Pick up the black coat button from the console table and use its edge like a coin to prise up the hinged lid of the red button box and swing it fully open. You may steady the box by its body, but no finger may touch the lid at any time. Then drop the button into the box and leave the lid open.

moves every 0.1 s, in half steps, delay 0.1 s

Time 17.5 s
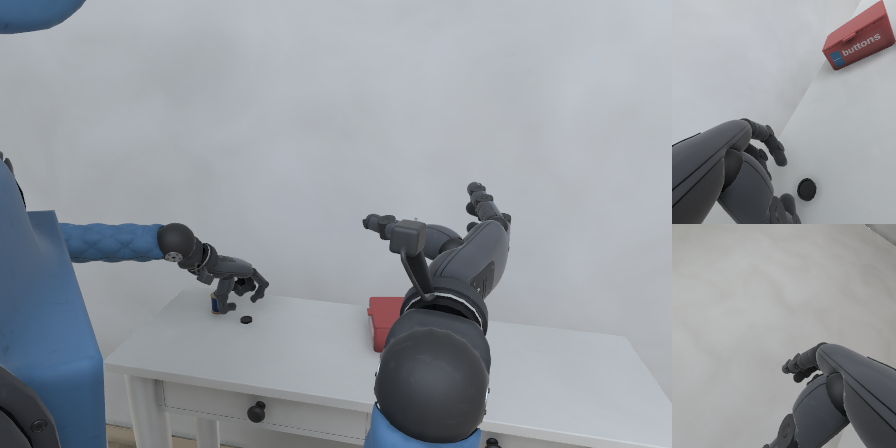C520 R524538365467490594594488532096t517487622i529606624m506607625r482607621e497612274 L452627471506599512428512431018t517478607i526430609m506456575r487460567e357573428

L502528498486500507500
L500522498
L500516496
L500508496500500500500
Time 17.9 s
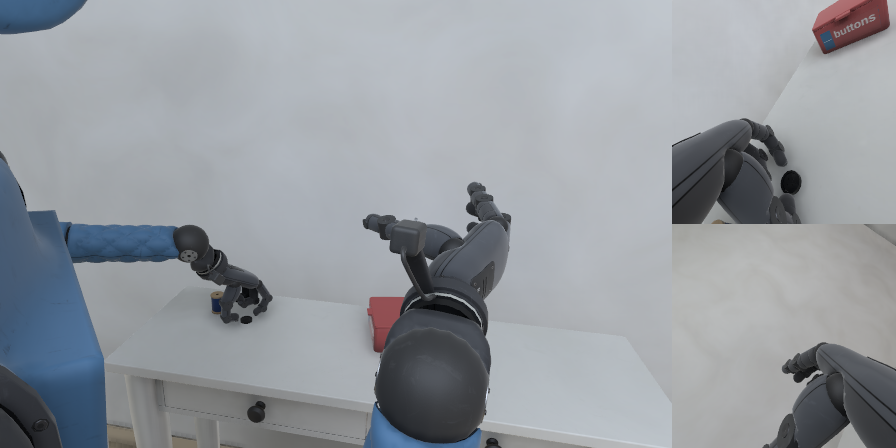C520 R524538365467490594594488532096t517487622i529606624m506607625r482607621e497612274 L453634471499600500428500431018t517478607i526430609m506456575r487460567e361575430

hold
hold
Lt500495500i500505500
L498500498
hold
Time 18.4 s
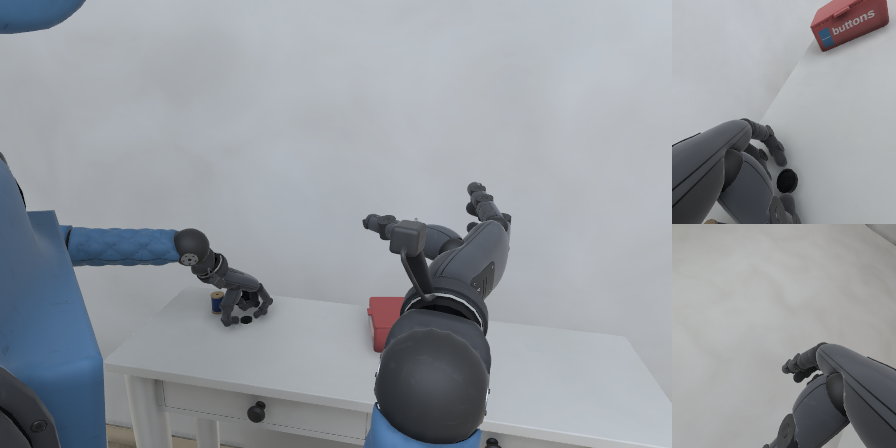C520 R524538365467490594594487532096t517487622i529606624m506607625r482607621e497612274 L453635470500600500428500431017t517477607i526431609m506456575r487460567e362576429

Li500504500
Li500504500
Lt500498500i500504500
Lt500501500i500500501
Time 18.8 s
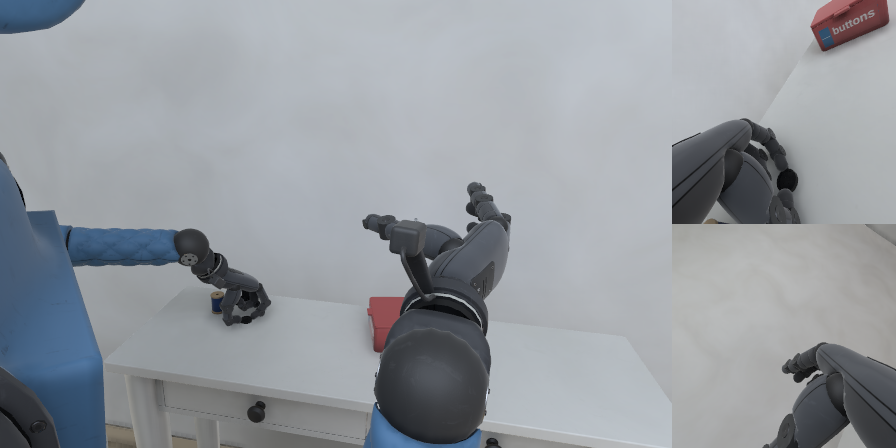C520 R524538365467490594594487532096t517487622i529606624m506607625r482607621e497612274 L453635470500600500428500431010t517473607i525437608m506456575r487460567e362576429

Lt500498499i500502499m500500498r500500498
L500494498m500500497r500500497
L500486498t501496499i500503499m500500497r500500497
L506470496498494496500i500504499m500500497r500500497
L516456493496484492500t501496499m500500497
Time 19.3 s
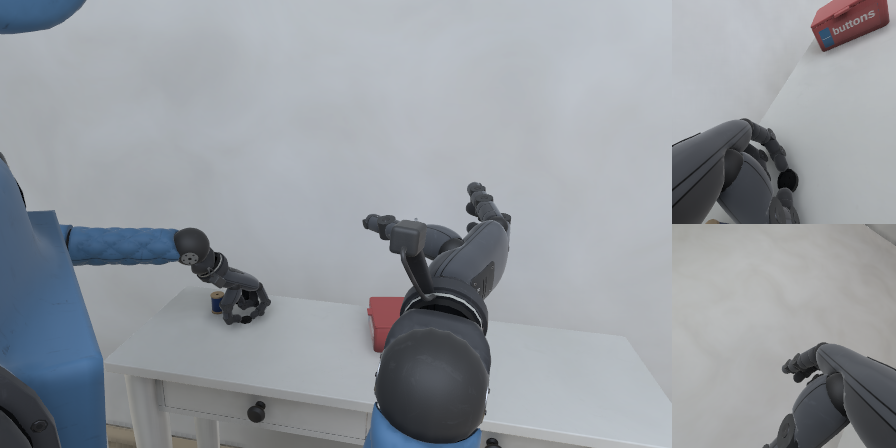C520 R524538365467490594594488532096t517487622i529606624m506607625r482607621e497612274 L453634471499600500428500431009t517472607i525437608m506456572r487460564e362576430

L532450491494474488500i499505498m500500497r500500497
L552448486491466482500t500494498i499506497m500500497
L567454483491460480500m500500497r500499498
L575462481491460480500
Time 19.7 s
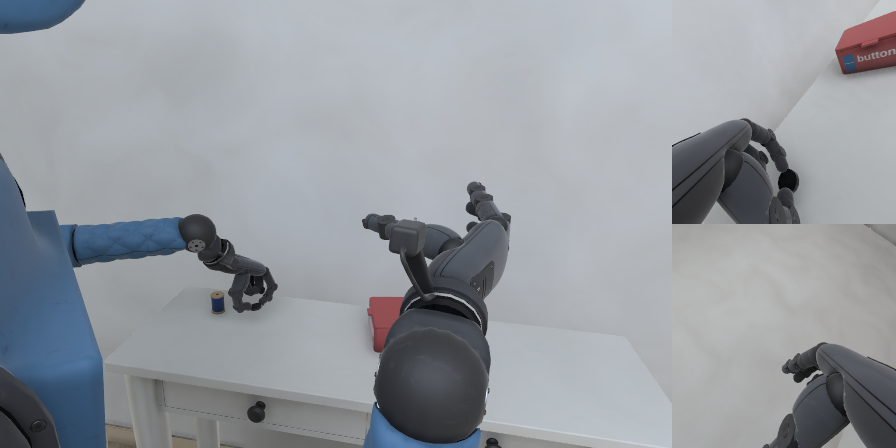C520 R524538365467490594594487532096t517487622i529606624m506607625r482607621e497612274 L460625469509599496442502419009t517472608i525438609m506456568r487460561e366580429

L577470479489460480500t501492497i499508497m500499498r500499498
L579478477489460480500
L581484477491460480500m500499498r500499497
L581488477491460480500
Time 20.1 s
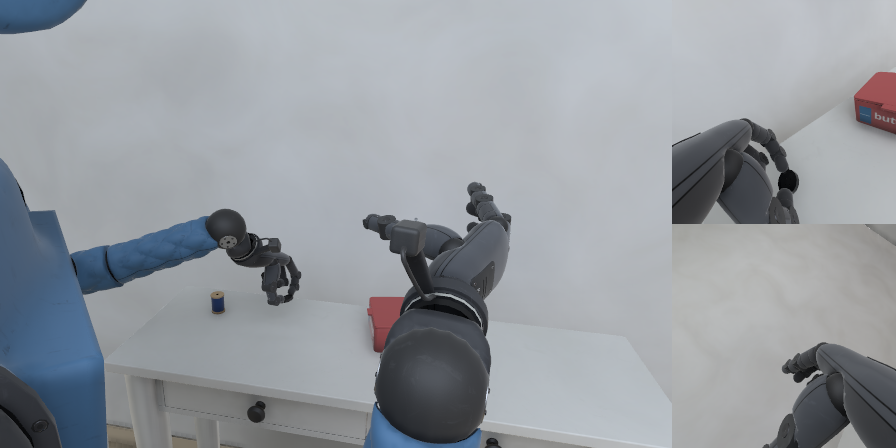C520 R524538365467490594594488532096t517487622i529606624m506607625r482607621e497612274 L478618465526596493470501405009t517472608i525438609m506455566r487459559e384592426

L581490477491460480500
L583494477491460480500e597522470
L577498477491464482500
L565500480491468484500
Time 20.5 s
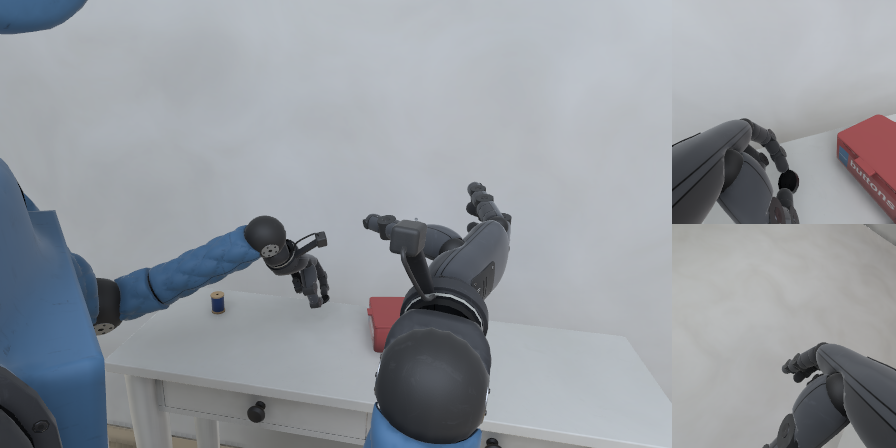C520 R524538365467490594594488532096t517487622i529606624m506607625r482607621e497612274 L497617460541591496500496400009t517472608i525438609m506455564r487458557e405599419

L551502484494474488500
L538502489496482490500
L524502491498488494500
hold
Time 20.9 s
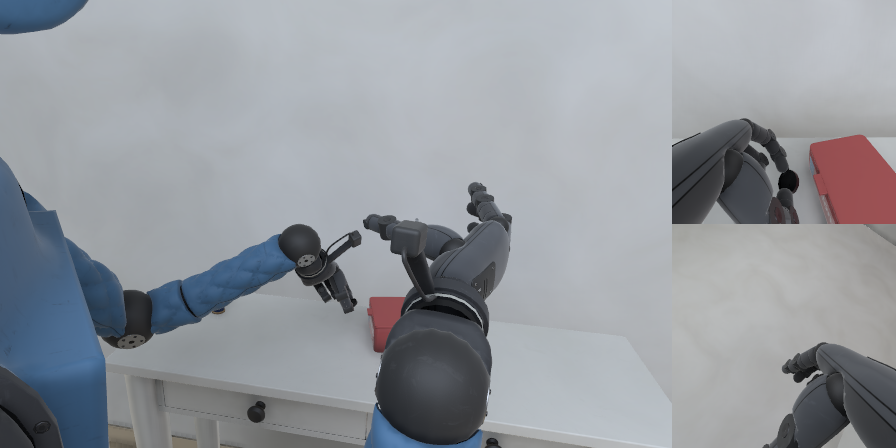C520 R524538365467490594594488532096t517487622i529606624m506607625r482607621e497612274 L509618457550587500519489402009t517472608i525438609m506455564r487458557e418601413

hold
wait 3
L498498500
hold
hold
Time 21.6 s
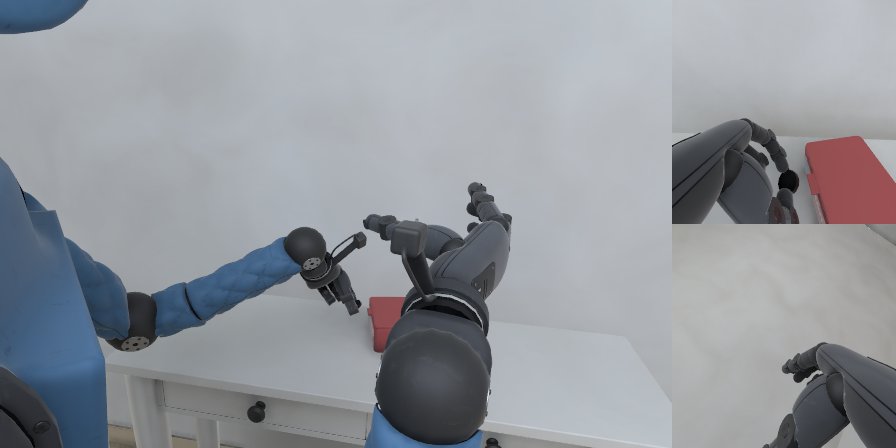C520 R524538365467490594594488532096t517487622i529606624m506607625r482607621e497612274 L511618457551586501521489403009t517472608i525438609m506455564r487458557e420601412

hold
L500516500502500492500
L504534500501500486500
L506538498500500488500
L508530500
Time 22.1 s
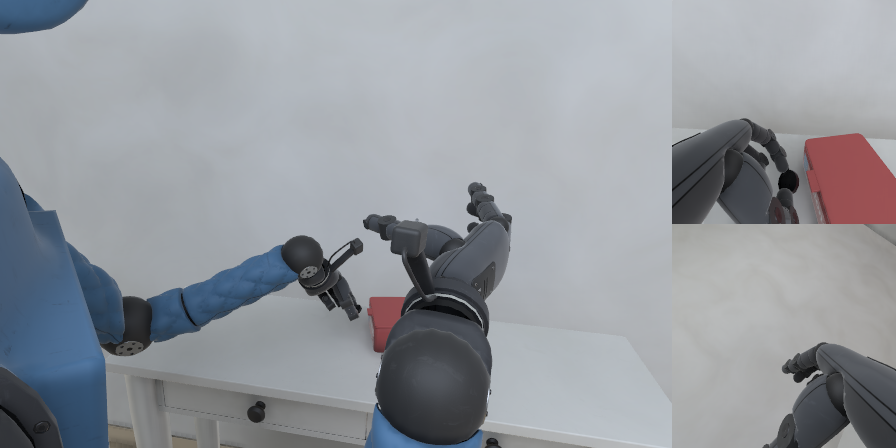C520 R524538365467490594594488532096t517487622i529606624m506607625r482607621e497612274 L511622457555583501520488403009t517472608i525438609m506455564r487458557e417603411

L510520500
L514510497502500500500
L514500497
L510498498
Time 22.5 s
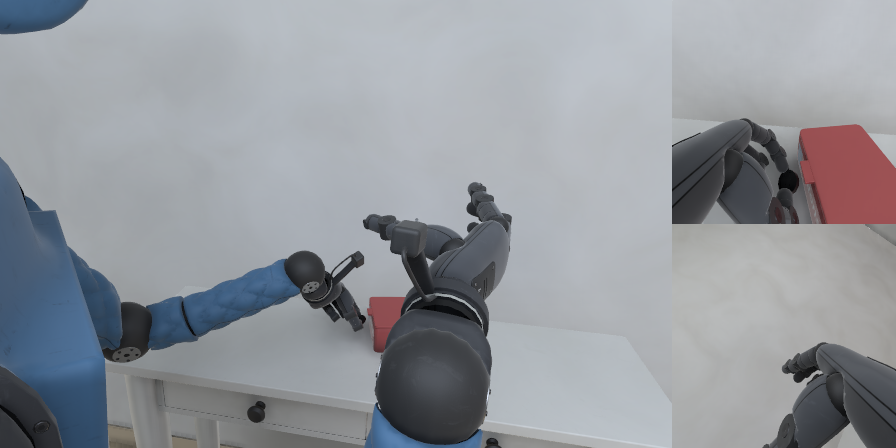C520 R524538365467490594594488532096t517487622i529606624m506607625r482607621e497612274 L514627457557582501520488403009t517472608i525438609m506455564r487458557e418604409

L504494500
L500490498
L500466498
L502442498500500502500e515484517
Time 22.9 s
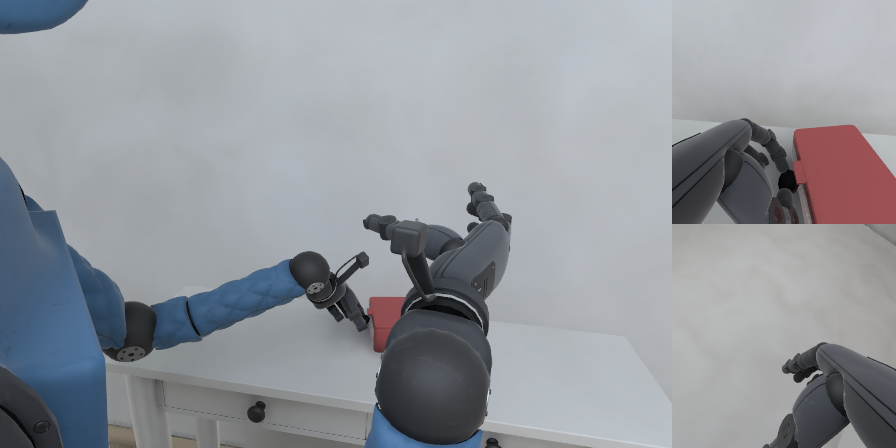C520 R524538365467490594594488532096t517487622i529606624m506607625r482607621e497612274 L515627457557582502520488403009t517472608i525438609m506455564r487458557e420604409

L508432498500500504500e525478521
L510442500500500504500e531478517
L508464498
hold
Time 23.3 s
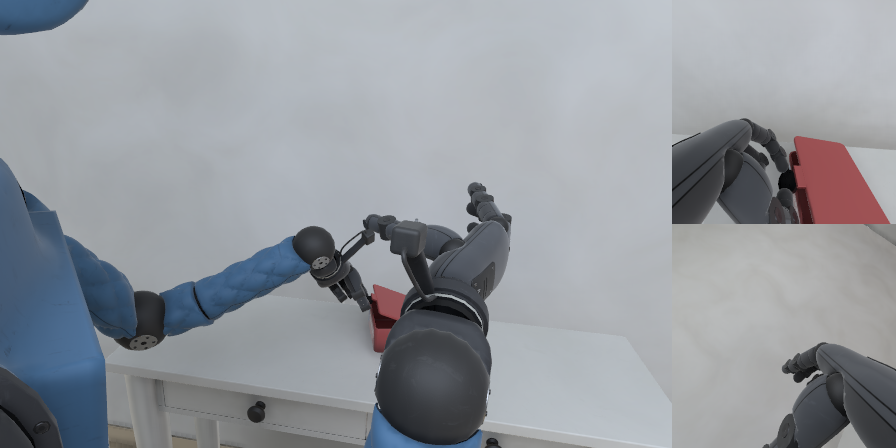C520 R524538365467490594594488532096t517487622i529606624m506607625r482607621e497612274 L517615457555583502520488403009t517472608i525438609m506455564r487458557e424600412

hold
hold
L508484500498500504500
L518470499498500506500
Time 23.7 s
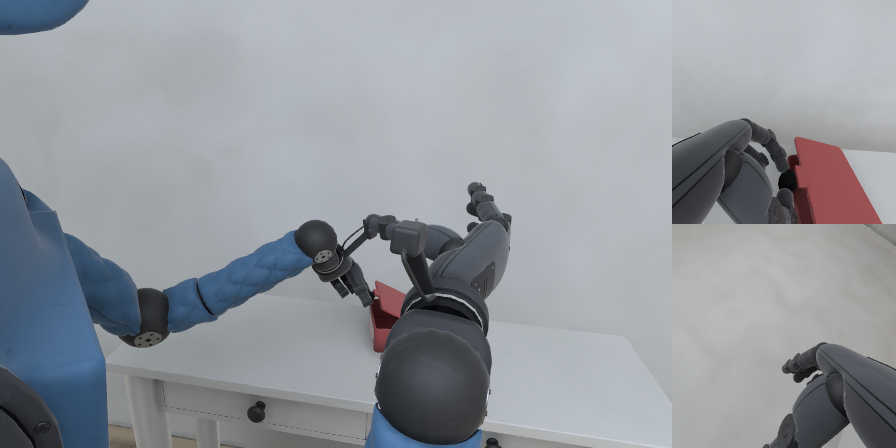C520 R524538365467490594594487532096t517487622i529606624m506607625r482607621e497612274 L517613457555584501520488403009t517472608i525438609m506455564r487458557e425599412

L528460499498500506500
L534458499500500506500
L540456500500500506500
L542462498500500506500
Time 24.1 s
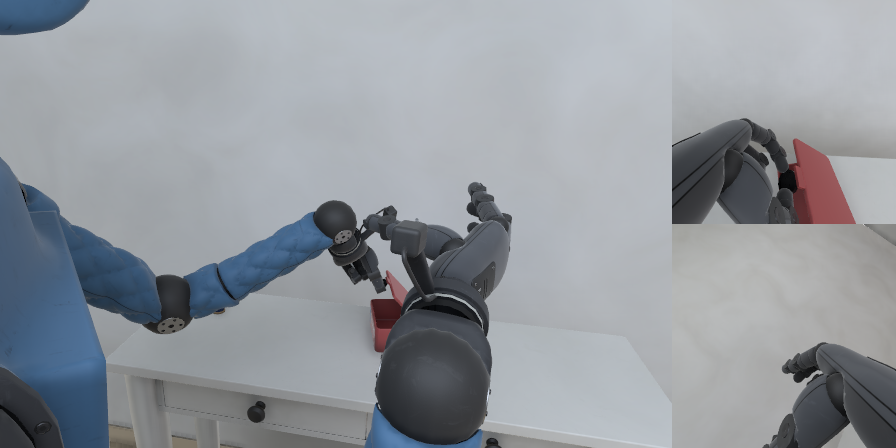C520 R524538365467490594594488532096t517487622i529606624m506607625r482607621e497612274 L524605457551586501521489403009t517472608i525438609m506455564r487458557e433594414

L544468498500500504500e546452510
L546474500500500504500e543446514
L548480504500500506500e548448506
L552488500500500506500e554452492
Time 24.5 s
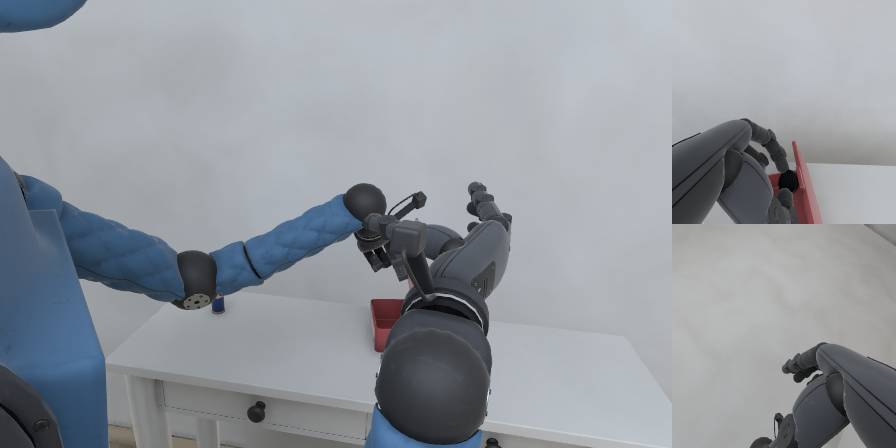C520 R524538365467490594594487532096t517487622i529606624m506607625r482607621e496612274 L534599457547588501522489403009t517472608i525438609m506455564r487458557e444584415

L548496498
L538500499500500502500
L528504499500500502500t502492497i499508495m500500499r500499499
L520504499502500502500
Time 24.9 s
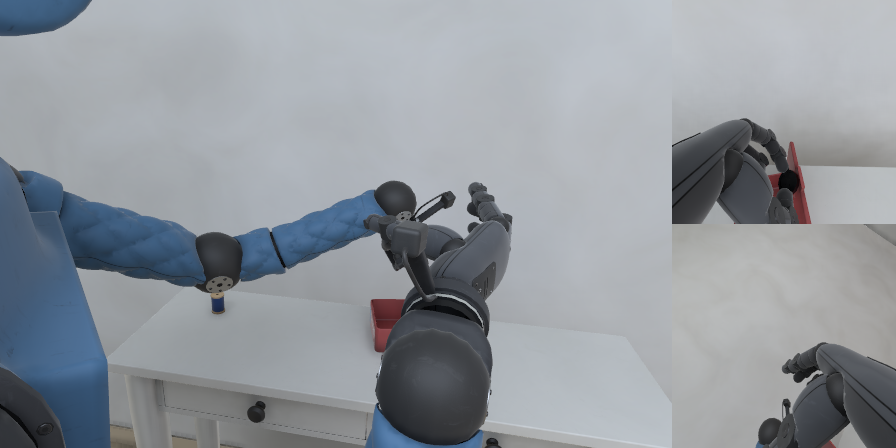C520 R524538365467490594594487532096t517487622i529606624m506607625r482607621e497612274 L544600457544590500522490403009t517472608i525438609m506455564r487458557e454575413

L510502500
hold
hold
hold
L480500499498500504500
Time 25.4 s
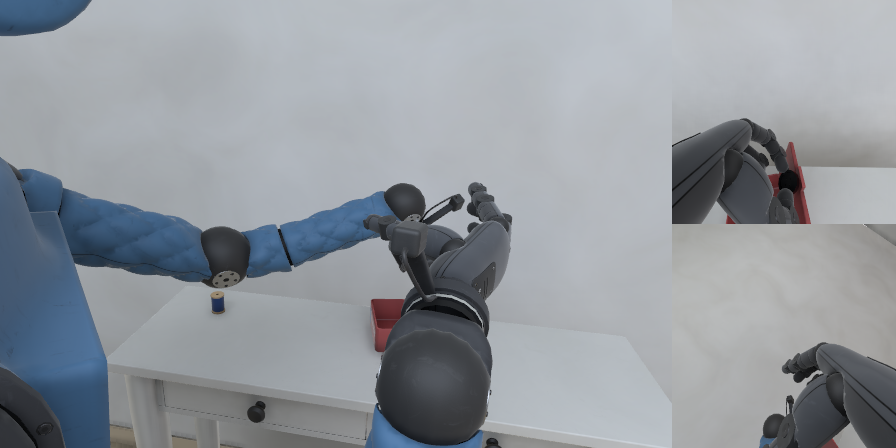C520 R524538365467490594594488532096t517487622i529606624m506607625r482607621e497612274 L547600458543590501522491403009t517472608i525438609m506455563r486457556e457572411

L464504497498502508500
L452518498500502512500
L448534498501500516500
L454552498499500520500
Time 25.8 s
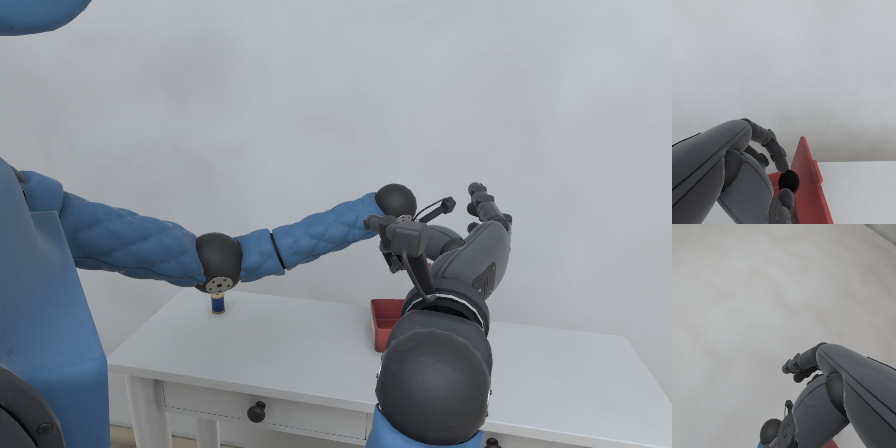C520 R524538365467490594594488532096t517487622i529606624m506607625r482607621e497612274 L540603457538592500522491403009t517472608i525438609m506455563r486457556e453576413

L466560497499500520500
L478556497499500516500
L488546496500502512500
L494534498500502510500
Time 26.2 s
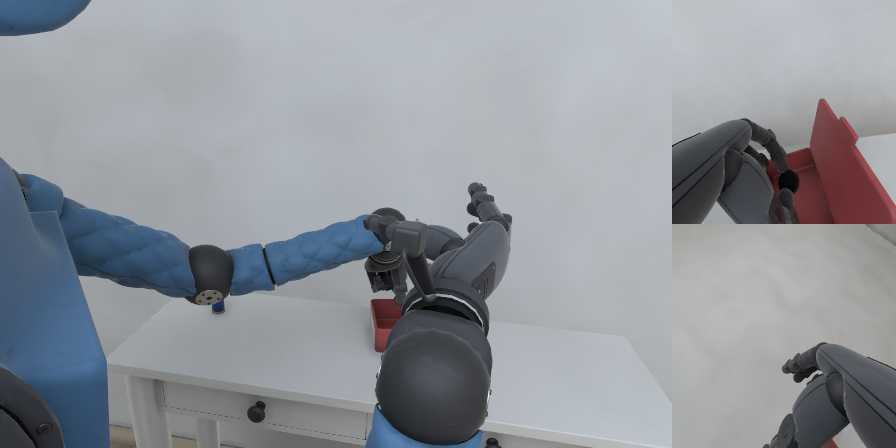C520 R524538365467490594594488532096t517487622i529606624m506607625r482607621e497612274 L532615457525597500523494403009t517472608i525438609m506455563r486457556e450580413

L498524498500500508500
L498510498
L498500498
hold
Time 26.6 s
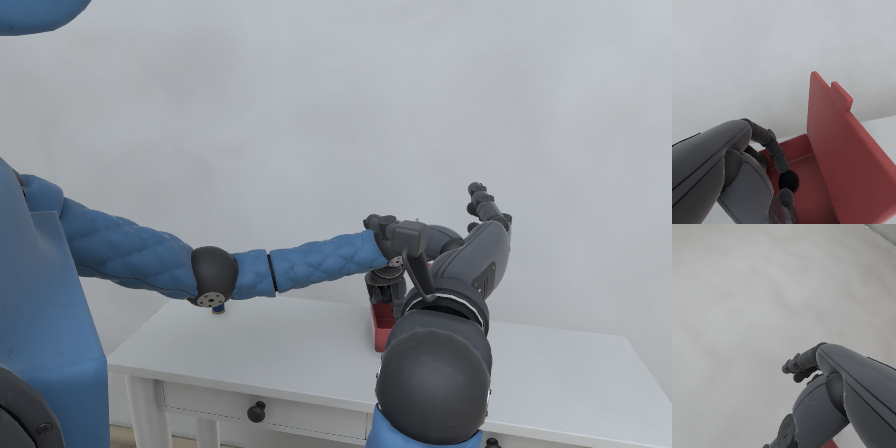C520 R524538365467490594594488532096t517487622i529606624m506607625r482607621e497612274 L532622457519598500523495403009t517472608i525438609m506455563r486457556e451580411

hold
Lt502494497i500506497
L498494498t501498499i500502499
L498490498t500501500i500499500
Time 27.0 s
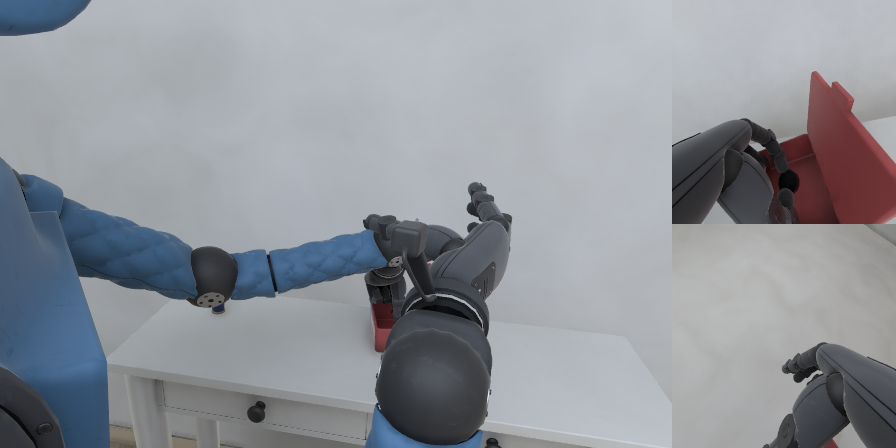C520 R524538365467490594594488532096t517487622i529606624m506607625r482607621e497612274 L532621457520598500523495403009t517472608i525438609m506455563r486457556e451580411

L498488500
L498482500t499503500i500498500
L496472498t500504500i501495500m500500501r500501501
L490454494t500505499i501492500m500501505r500501505
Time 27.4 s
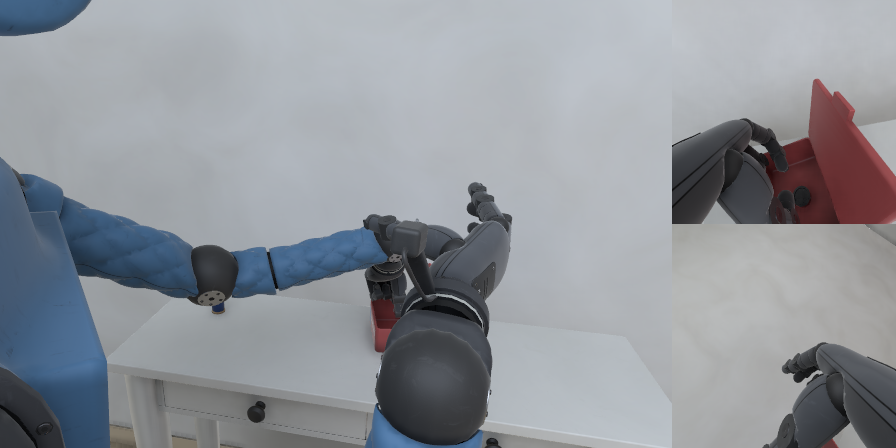C520 R524538365467490594594488532096t517487622i529606624m506607625r482607621e497612274 L532619457520598500523495403012t517474608i525437609m506455563r486457556e451580411

L486438491502500496500m500502507r500503506e489494516
L473428485508498490500m500501508r500502507
L457424480515496485500m500500506r500501505
L445428472517496483500m500499504r500500504
